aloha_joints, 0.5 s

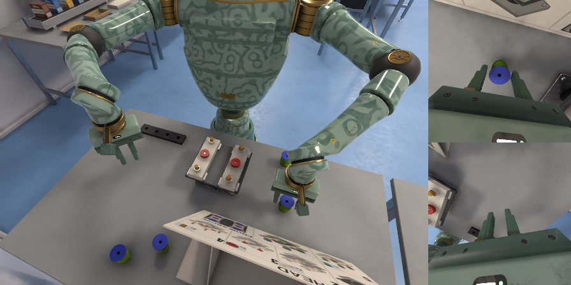R joints 92 32 -85 78 123 -112 42, 562 -198 178, 1 0 -100, 65 -76 0, 24. L joints 94 39 -113 83 113 -77 59, 526 255 44, 0 1 -100, -13 -99 -1, 52. Torso joints 353. Base. Camera 855 129 655, -63 -17 -76, -24 97 -3
[1.643, 0.679, -1.976, 1.454, 1.968, -1.352, 1.027, 0.47, 1.612, 0.566, -1.481, 1.367, 2.140, -1.959, 0.730, 0.21, 0.353, 0.000, 0.000, 0.000]

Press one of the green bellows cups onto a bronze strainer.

[1.636, 0.683, -1.972, 1.456, 1.959, -1.341, 1.016, 0.27, 1.612, 0.566, -1.481, 1.367, 2.140, -1.959, 0.730, 0.21, 0.353, 0.000, 0.000, 0.000]
